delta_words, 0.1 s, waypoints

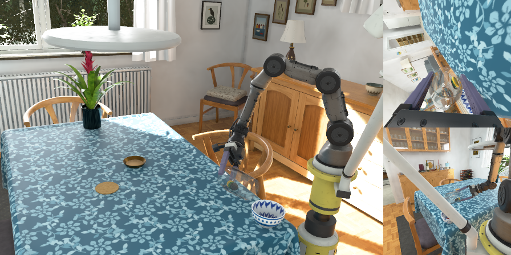R 148 606 1096, -28 42 -87, 48 84 25, 67. Camera 722, 2 36 93, 100 -5 0

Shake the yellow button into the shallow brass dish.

R left 101 down 8 away 71 cw 18 close 10
